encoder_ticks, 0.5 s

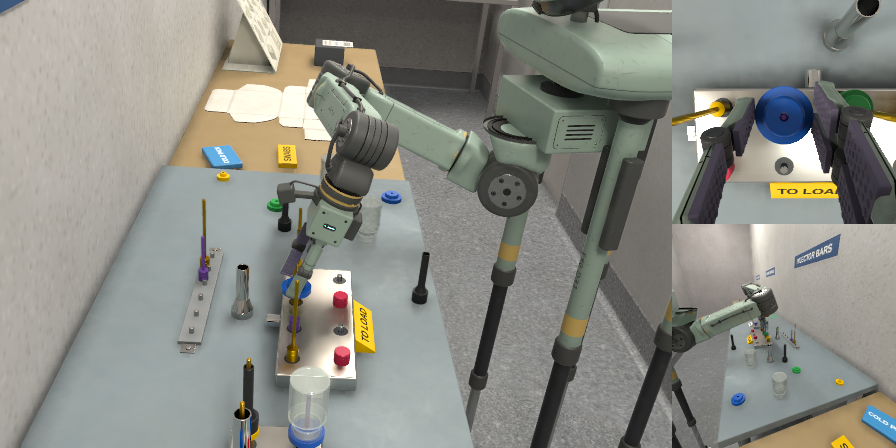R joints 29 110 -75 112 94 -98 -82, 672 201 123, 34 -8 -94, -24 -97 0, 45. Torso joints 606. Base. Camera 883 1099 715, -25 -85 -47, -97 24 7
2379,3299,1191,3322,3112,928,1116,45,606,0,0,2048

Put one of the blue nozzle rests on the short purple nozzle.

2380,3263,1133,3362,3060,968,1146,36,606,0,0,2048
